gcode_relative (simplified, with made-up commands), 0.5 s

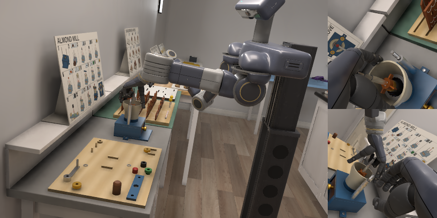R 471 -283 216, 22 48 -85, 31 79 53, 20, tips 15 30 124, 21 64 125, 4 64 125, -12 65 122, -28 67 109. L 514 -118 151, -1 0 -100, -91 42 1, 96, tips 15 12 123, 24 -106 124, 6 -107 125, -10 -40 65, -21 -39 59. Base. Camera 272 1210 549, 7 -95 -29, -99 -11 13

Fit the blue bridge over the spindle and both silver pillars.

T1 G91 G1 X0.0 Y0.0 Z0.0 A0.0 B0.0 C0.0 S19.7
T2 G91 G1 X0.0 Y-0.3 Z40.1
